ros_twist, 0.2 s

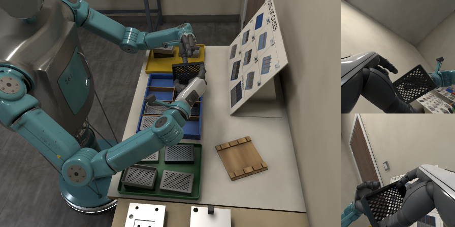R 588 -70 239, -19 95 -27, 86 29 42, 49, tips 15 -1 125, 20 91 126, 5 36 74. L 576 2 234, 13 -94 -31, -17 29 -94, 59, tips 15 4 124, 15 -97 125, 6 -44 74. Base. Camera 647 -716 826, -13 63 -76, 99 11 -8

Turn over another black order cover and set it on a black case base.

right_twist: {linear: {x: 0.010, y: 0.074, z: 0.058}, angular: {x: 0.54, y: 0.07, z: 0.04}}
right_gripper: {position: 0.058}
right_thumb: {thumb_x: 0.000, thumb_y: 0.000, thumb_z: 0.000}
right_index: {index_x: 0.000, index_y: 0.000, index_z: 0.000}
right_middle: {middle_x: 0.000, middle_y: 0.000, middle_z: 0.000}
left_twist: {linear: {x: 0.006, y: 0.018, z: 0.077}, angular: {x: -0.60, y: -0.32, z: 0.09}}
left_gripper: {position: 0.059}
left_thumb: {thumb_x: 0.000, thumb_y: 0.000, thumb_z: 0.000}
left_index: {index_x: 0.000, index_y: 0.000, index_z: 0.000}
left_middle: {middle_x: 0.000, middle_y: 0.000, middle_z: 0.000}
cmd_vel: {linear: {x: 0.000, y: 0.000}, angular: {z: 0.00}}
